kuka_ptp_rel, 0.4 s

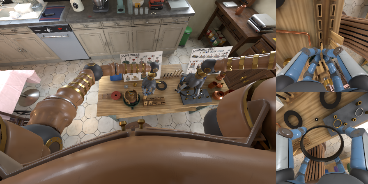R joints 80 105 -131 129 74 -49 -145, 421 -463 1022, 0 0 -100, -96 -27 0, 140, tips 0 -79 180, 79 0 179, 0 80 179, -80 0 179. L joints 4 61 -98 84 78 -91 125, 457 -129 914, -31 16 -94, -73 -68 13, 6, tips 0 12 177, 13 -3 177, 1 -13 177, -12 3 176. Torso joints 521. Base. Camera 97 -11 1743, 42 -4 -91, -11 -99 0

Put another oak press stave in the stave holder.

R: GRIP(125.3)
L: PTP_REL {A1 -0.33, A2 -0.53, A3 -0.10, A4 -0.81, A5 -0.45, A6 0.41, A7 -0.37}
L: GRIP(0.0)
